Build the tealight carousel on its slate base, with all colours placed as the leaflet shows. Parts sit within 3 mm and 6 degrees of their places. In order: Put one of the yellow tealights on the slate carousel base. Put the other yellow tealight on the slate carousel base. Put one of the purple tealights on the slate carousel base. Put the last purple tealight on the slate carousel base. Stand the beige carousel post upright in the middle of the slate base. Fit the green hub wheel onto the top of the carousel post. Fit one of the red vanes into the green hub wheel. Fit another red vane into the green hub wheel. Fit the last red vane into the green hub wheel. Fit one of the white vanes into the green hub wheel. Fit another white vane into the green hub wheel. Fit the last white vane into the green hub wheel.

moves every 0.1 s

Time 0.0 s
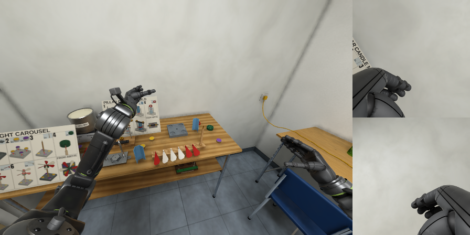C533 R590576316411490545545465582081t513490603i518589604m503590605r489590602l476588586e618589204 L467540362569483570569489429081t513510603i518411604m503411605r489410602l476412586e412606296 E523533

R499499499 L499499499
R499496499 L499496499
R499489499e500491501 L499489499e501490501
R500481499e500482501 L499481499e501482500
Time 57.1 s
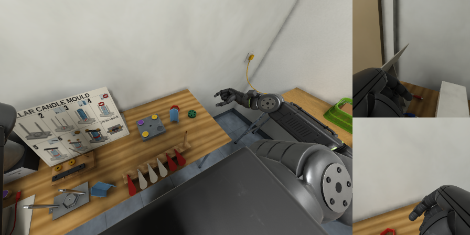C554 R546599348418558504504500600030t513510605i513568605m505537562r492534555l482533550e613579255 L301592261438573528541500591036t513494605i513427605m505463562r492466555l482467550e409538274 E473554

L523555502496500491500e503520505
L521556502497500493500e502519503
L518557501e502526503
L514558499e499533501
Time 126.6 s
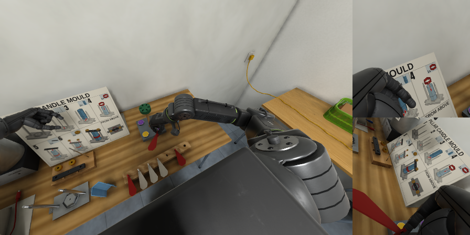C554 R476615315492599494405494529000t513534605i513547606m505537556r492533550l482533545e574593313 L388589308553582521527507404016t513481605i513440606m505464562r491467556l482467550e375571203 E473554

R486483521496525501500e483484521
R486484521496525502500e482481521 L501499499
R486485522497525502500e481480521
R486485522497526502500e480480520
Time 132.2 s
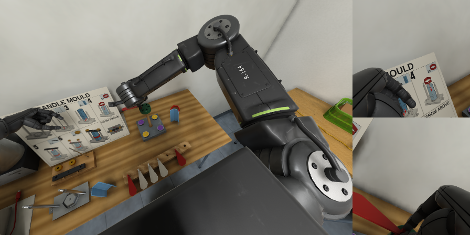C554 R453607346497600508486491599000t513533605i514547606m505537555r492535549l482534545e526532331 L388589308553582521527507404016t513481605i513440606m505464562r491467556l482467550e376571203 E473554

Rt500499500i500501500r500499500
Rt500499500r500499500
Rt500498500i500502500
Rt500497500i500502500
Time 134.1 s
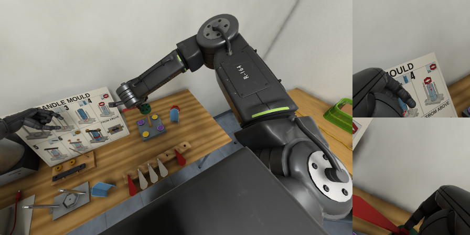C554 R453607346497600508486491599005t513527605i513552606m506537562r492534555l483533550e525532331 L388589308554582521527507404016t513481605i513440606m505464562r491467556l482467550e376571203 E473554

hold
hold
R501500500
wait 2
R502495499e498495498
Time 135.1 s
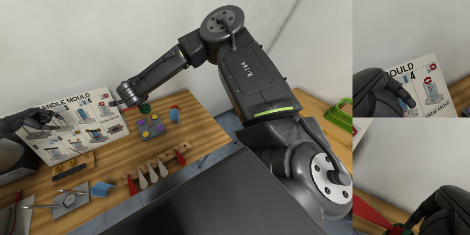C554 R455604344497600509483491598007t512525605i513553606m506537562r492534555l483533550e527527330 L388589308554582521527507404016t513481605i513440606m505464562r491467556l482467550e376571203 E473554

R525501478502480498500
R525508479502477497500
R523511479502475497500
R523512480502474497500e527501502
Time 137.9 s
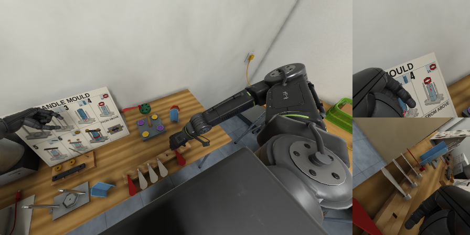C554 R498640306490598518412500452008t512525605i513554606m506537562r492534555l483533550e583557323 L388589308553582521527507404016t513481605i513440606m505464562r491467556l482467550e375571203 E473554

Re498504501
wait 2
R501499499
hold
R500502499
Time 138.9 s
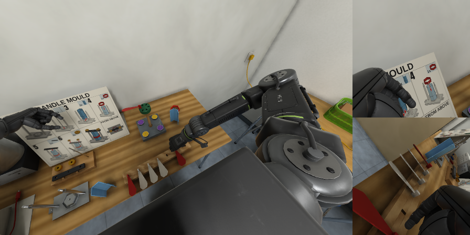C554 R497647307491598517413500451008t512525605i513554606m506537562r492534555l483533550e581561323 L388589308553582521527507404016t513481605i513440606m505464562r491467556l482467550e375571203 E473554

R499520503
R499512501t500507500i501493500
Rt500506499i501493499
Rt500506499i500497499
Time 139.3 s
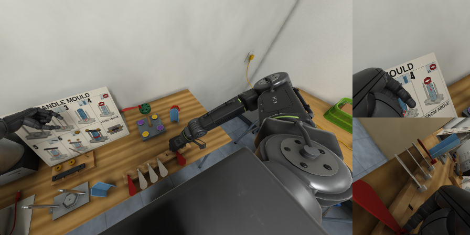C554 R497652307490598517413500451000t512532605i514547606m506537562r492534555l483533550e579564324 L388589308553582521527507404016t513481605i513440606m505464562r491467556l482467550e375571203 E473554

Rt501504498i501494498l500500499
Rt501507497i502491497m500500498r500500498l500500498
R501500500m500500497
Ri501491497r500500497l500500498
Rm500500497l500500498
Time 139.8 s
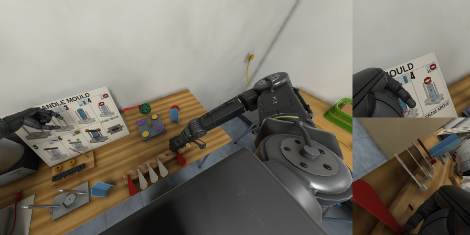C554 R497652307490598517413500451000t513533604i514546606m506537559r492534553l482533548e579564324 L388589308553582521527507404016t513481605i513440606m505464562r491467556l482467550e375571203 E473554

hold
Rm500500497r500500498l500500498
hold
R501497499
R501494499m500500499r499501498l500501499
R501489499
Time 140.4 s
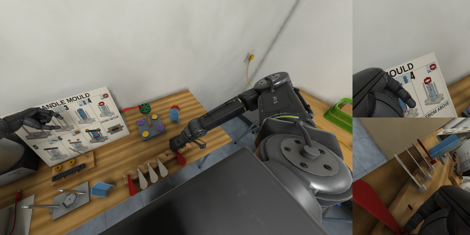C554 R497651307490598517413500451000t513532604i514546606m506537556r492534550l482533546e579564324 L388589308553582521527507404016t513481605i513440606m505464562r491467556l482467550e375571203 E473554

R502484499
R501479500
R499475502
R492467508501499500500e502485501
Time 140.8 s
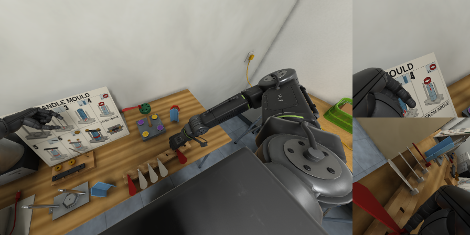C554 R497645308490598518413500451000t513532604i514546606m506537555r491534549l482534545e581560323 L388589308553582521527507404016t513481605i513440606m505464562r491467556l482467550e375571203 E473554

R485460515502498500500e498481504
R476453523503496501500e490477508
R469450529505494501500
R464449533507493501500
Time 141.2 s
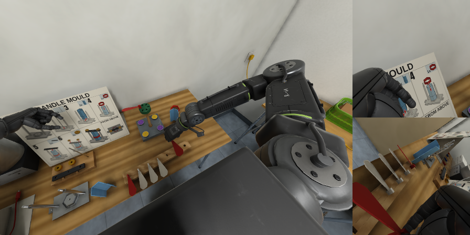C554 R490631314489597520415501448000t512532604i514546606m506537555r491534549l482534545e579554325 L388589308553582521527507404016t513481605i513440606m505464562r491467556l482467550e375571203 E473554

R462450534507492501500
R462451535508492502500
R462452536508492502500
R461452537508492502500
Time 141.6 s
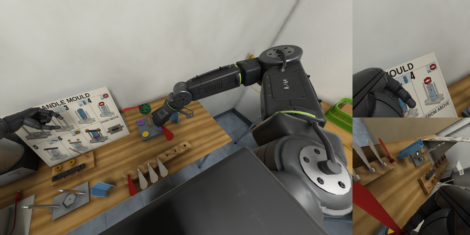C554 R478615326486595527420505440000t512532604i514546606m506537555r491534549l482534545e571546329 L388589308553582521527507404016t513481605i513440606m505464562r491467556l482467550e375571203 E473554

R461453537507492502500e466484510
R463457535506493502500e468484508
R467464531505494502500
R475475523
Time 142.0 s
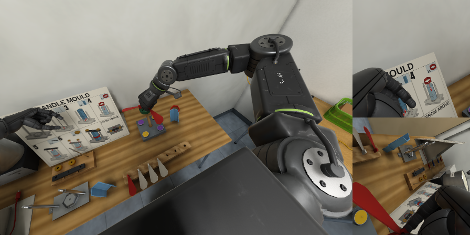C554 R465601338482593532425508434000t512532604i514546606m506537555r491534549l482534545e560540332 L388589308553582521527507404016t513481605i513440606m505464562r491467556l482467550e376571203 E473554

R484486515
hold
R498499502501500500500
hold
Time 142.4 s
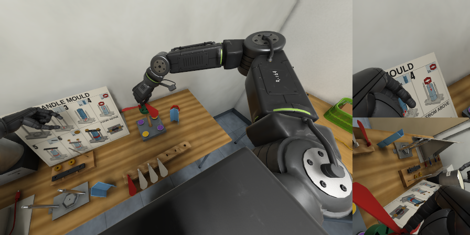C554 R461597342481592533426509433000t512532604i514546606m506537555r491534549l482534545e556540333 L388589308553582521527507404016t513481605i513440606m505464562r491467556l482467550e376571203 E473554

R501500499501500500500
hold
hold
hold
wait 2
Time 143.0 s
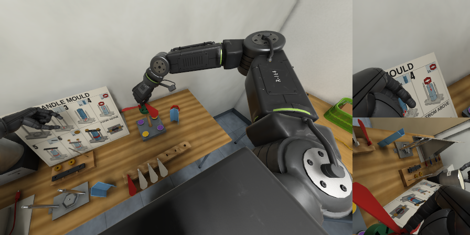C554 R461597342481592534426509433000t512532604i514546606m506537555r491534549l482534545e556540333 L388589308553582521527507404016t513481605i513440606m505464562r491467556l482467550e375571203 E473554

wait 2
R502501500498500502500
R502504501496500503500
R502508502493500505500
R503511503492500507500
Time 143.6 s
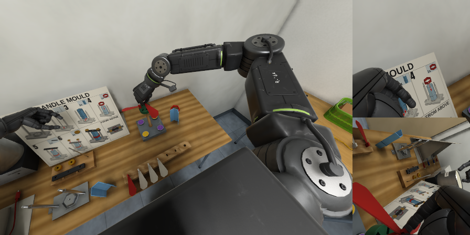C554 R461599343478593531426505433000t512532604i514546606m506537555r491534549l482534545e557542333 L388589308553582521527507404016t513481605i513440606m505464562r491467556l482467550e375571203 E473554

R503510502493500506500
R502508501
R501505499
R500504498
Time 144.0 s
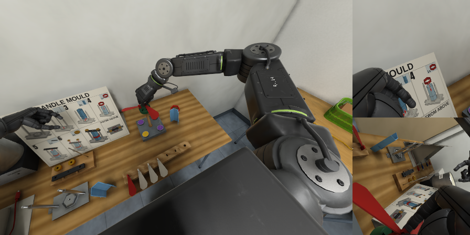C554 R461602343474593525426497433000t512532604i514546606m506537555r491534549l482534545e559547333 L388589308553582521527507404016t513481605i513440606m505464562r491467556l482467550e375571203 E473554

R501504498
R501504497
R502503497
R502502497
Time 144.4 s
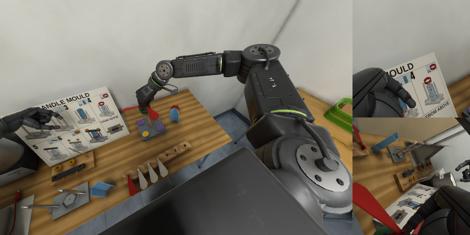C554 R461603342474593525426497433000t512532604i514546606m506537555r491534549l482534545e559547333 L388589308553582521527507404016t513481605i513440606m505464562r491467556l482467550e375571203 E473554

R502502498
R501502498499500499500
R500501501495500495500
R497500503491500491500
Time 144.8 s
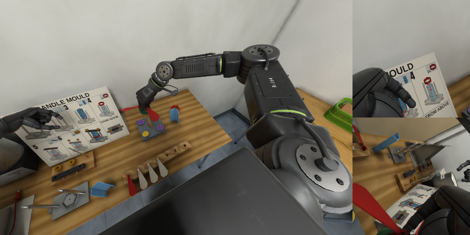C554 R461604342475594523426497433000t512532604i514546606m506537555r491534549l482534545e558548333 L388589308553582521527507404016t513481605i513440606m505464562r491467556l482467550e375571203 E473554

R495500506487501487500
R494500506486501487500e469498504
R496500504489501490500
hold
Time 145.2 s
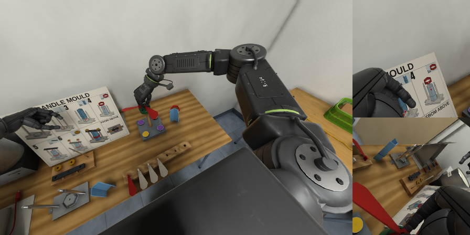C554 R460605344488599509425497434000t512532604i514546606m506537555r491534549l482534545e550548334 L388589308553582521527507404016t513481605i513440606m505464562r491467556l482467550e376571203 E473554

hold
hold
hold
hold
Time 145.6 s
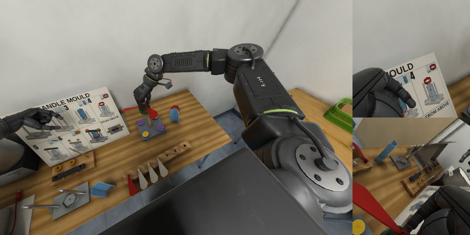C554 R460605344490599508425498434000t512532604i514546606m506537555r491534549l482534545e548548334 L388589308553582521527507404016t513481605i513440606m505464562r491467556l482467550e375571203 E473554

hold
R503500500500501502500
R504502500499501504500
R505503500499501506500
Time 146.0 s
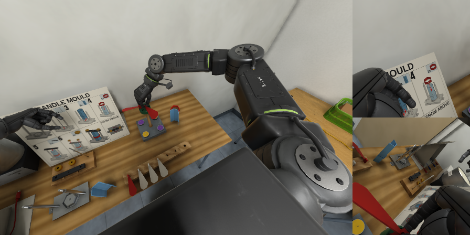C554 R460605344489599508424496435000t512532604i514546606m506537555r491534549l482534545e550548334 L388589308554582521527507404016t513481605i513440606m505464562r491467556l482467550e376571203 E473554

R504504500498501506500t502506498r500501499l500501499
R503502500499503504500
R501501499499506502500
R500500497500512501500
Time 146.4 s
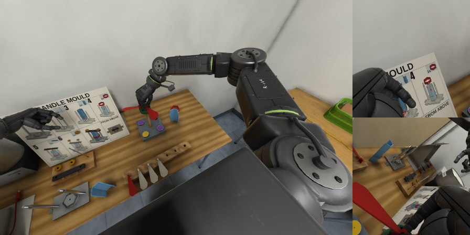C554 R460606344484598506423492436000t513532604i514546606m506537555r491535549l482535544e552550334 L388589308553582521527507404016t513481605i513440606m505464562r491467556l482467550e375571203 E473554

R499500497500518500500
R498499496500522500500
R497499497500524500500e503481499
R497499497500525501500
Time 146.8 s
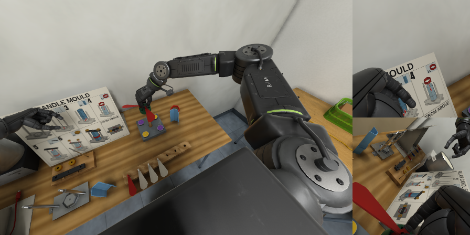C554 R459606343486599510411492455000t513532604i514545606m506537555r491535549l482535544e555547333 L388589308553582521527507404016t513481605i513440606m505464562r491467556l482467550e375571203 E473554

R496499497500526501500
R496499497500526500500
R496499497500526500500
R497499497500525500500e488478498
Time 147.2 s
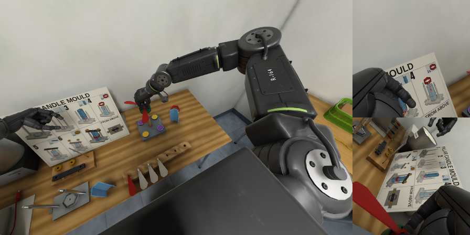C554 R458606343489598514402492483000t513532604i514545606m506537555r491535549l482535544e553536333 L388589308553582521527507404016t513481605i513440606m505464562r491467556l482467550e375571203 E473554

R497499497500525500500e495497500
R496499498500526500500
R496499500500527501500
R496498501500527501500
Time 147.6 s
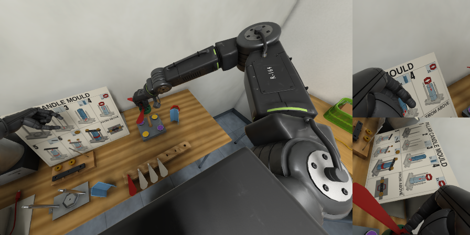C554 R457606343494599516401493512000t513532604i514545606m506537555r491535549l482535544e552536333 L388589308553582521527507404016t513481605i513440606m505464562r491467556l482467550e375571203 E473554

R496498502501526501500
R495498501501526501500
R496499501501526501500
R496499501500526501500
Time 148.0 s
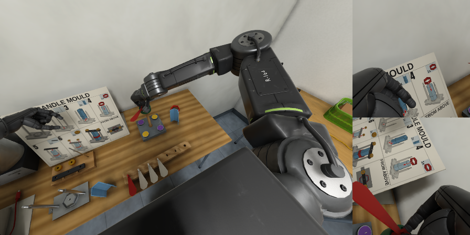C554 R455606343499598517409492540000t513532604i514545606m506537555r491535549l482535544e549540334 L388589308553582521527507404016t513481605i513440606m505464562r491467556l482467550e376571203 E473554

R497500501500526500500
R497500502500526500500e476502501
R497500502500526500500e473496500
R497499502501526500500
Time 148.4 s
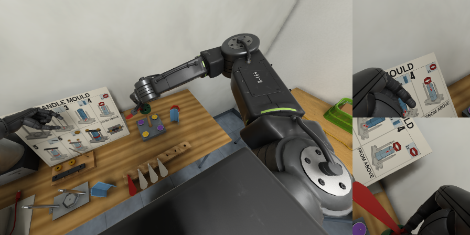C554 R454606344503599517425492565000t513532604i514545606m506537555r491535549l482535544e542542334 L388589308553582521527507404016t513481605i513440606m505464562r491467556l482467550e376571203 E473554

R497499502501525500500e471495498
R498499503500525500500e472494497
R498499503500523500500e471488495
R500499503500519500500
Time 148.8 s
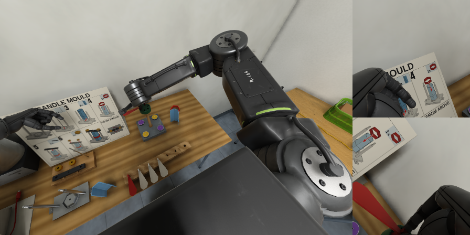C554 R453606345508599515446492584000t513532604i514545606m506537555r491535549l482535544e533540333 L388589308553582521527507404016t513481605i513440606m505464562r491467556l482467550e376571203 E473554

R500499501501513499500e480488495
R501501501501508499500
R501503500t500505499i501494498e490492497
R502503500500501500500t500502500i500498500e494495498
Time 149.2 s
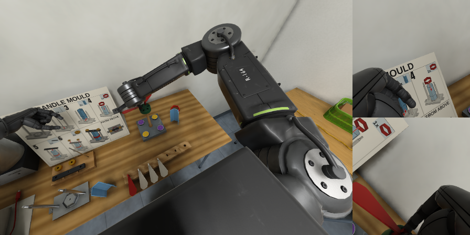C554 R453607346510598515456491590000t513532604i514545606m506537555r491535549l482535544e528536332 L388589308553582521527507404016t513481605i513440606m505464562r491467556l482467550e376571203 E473554

Rt500499500i500501500
Ri500501500
Rt500498500i500501499
Rt500498500i499504500
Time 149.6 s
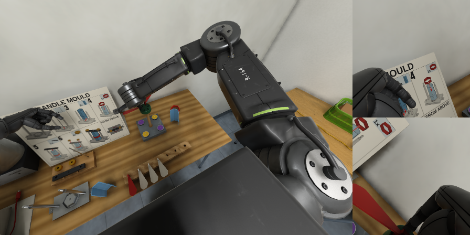C554 R453607346510598514456492590000t513529605i514545606m506537555r491535549l482535544e528535332 L388589308554582521527507404016t513481605i513440606m505464562r491467556l482467550e376571203 E473554

Rt501496499i499509500
Ri499510499
Rt500498500i499506499m500500501r500500501l500500501
Rt499500500i500502499m500501503r500498503
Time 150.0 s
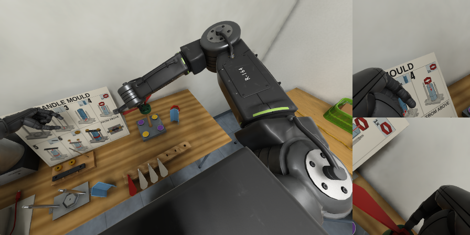C554 R453607346510598514456492590006t513526604i513553605m506537556r491535549l482535544e528535332 L388589308554582521527507404016t513481605i513440606m505464562r491467556l482467550e376571203 E473554

Ri500499500l501498503
Rt500501500m500501503r500498503l500499503
Rr500500502
Rm500500502r500500502l500500502
Rr500500502
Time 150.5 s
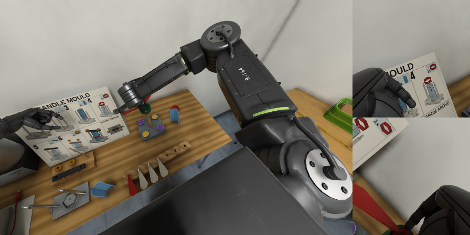C554 R453607346510598514456492590005t513527604i513552605m506538560r492533553l482533548e528535332 L388589308554582521527507404016t513481605i513440606m505464562r491467556l482467550e376571203 E473554

hold
Rm499500501r500500502l501500501
R501497499
R501492500m500499501r500501501e499492498
R503488493500498500500t500498500i500502500l500499501e500482496
R508486480501495500500m500499501e499472493
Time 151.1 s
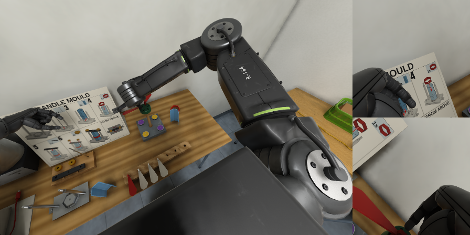C554 R453605345510598514456491589005t513527604i513552605m505537561r492534555l482533550e528533331 L388589308554582521527507404016t513481605i513440606m505464562r491467556l482467550e376571203 E473554

R511490467501489499500e502475494
R514500460502483498500e506484497
R515509458503478497500e507495500
R515515458503476497500e507502502
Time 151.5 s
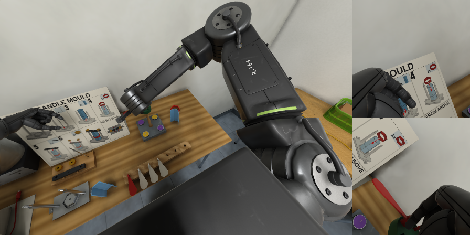C554 R456604335509598519442490581008t513525604i513554605m505537562r492534555l482532550e529527330 L388589308554582521527507404016t513481605i513440606m505464562r491467556l482467550e376571203 E473554

R514517459503475497500e504506502
R513518459502475497500e505512504
R511519459502475497500
R510520459502475498500
